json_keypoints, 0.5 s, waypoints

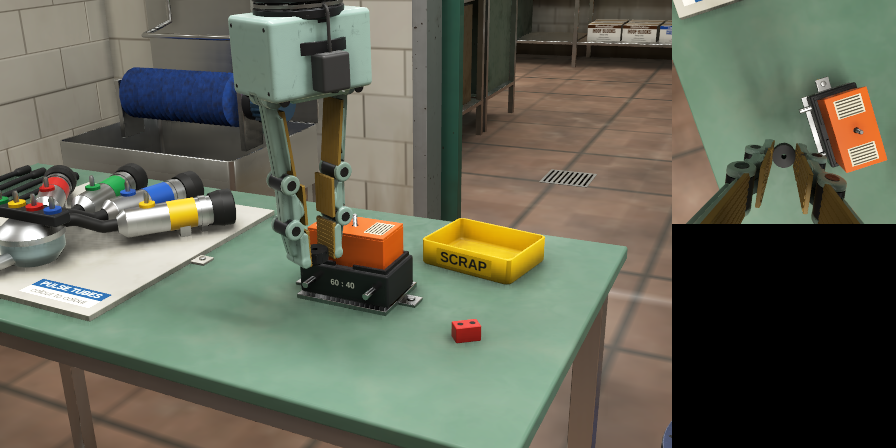R 844 -557 107, -2 1 -100, -90 44 2, 27. Camera 1541 -139 424, -82 -46 -35, -47 88 -4
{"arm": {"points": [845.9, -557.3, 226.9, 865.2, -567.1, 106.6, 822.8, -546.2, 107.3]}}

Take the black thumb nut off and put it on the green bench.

{"arm": {"points": [882.9, -556.5, 168.5, 888.2, -565.0, 48.5, 877.8, -547.9, 48.5]}}
